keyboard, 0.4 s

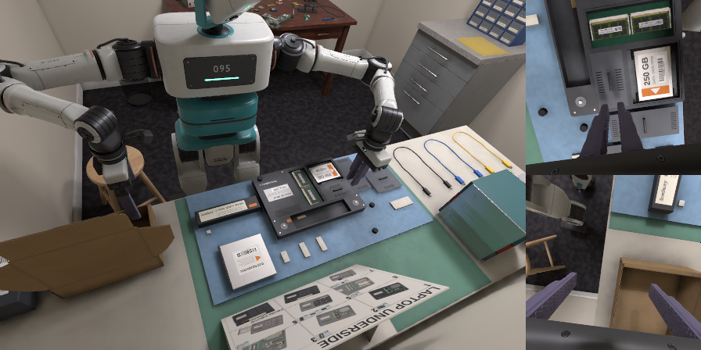R -309 654 430, 0 100 0, 37 0 -93, 128. L 373 684 561, 0 100 0, -37 0 93, 16. Base. Camera 1631, 7 77 63, 100 -9 0

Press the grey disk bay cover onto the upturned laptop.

L> d80 r3 w34 z4
